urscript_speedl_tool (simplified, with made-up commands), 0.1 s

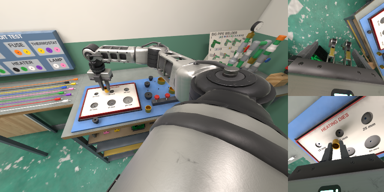R -228 380 433, 0 100 0, 100 0 -7, 23. L -338 157 2, 0 100 0, 60 0 80, 110. Base. Head -53 46. Camera 1215, 0 72 70, 100 0 0

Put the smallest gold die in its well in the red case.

right: speedl(in_tool([-0.003, -0.166, 0.011, -0.02, 0.02, -0.23]), a=5)
right: rq_move(253)
left: speedl(in_tool([0.000, 0.000, 0.000, 0.00, 0.00, 0.00]), a=5)
left: rq_move(0)
set_base([0.000, 0.000, 0.00])
set_head([0.00, 0.00])
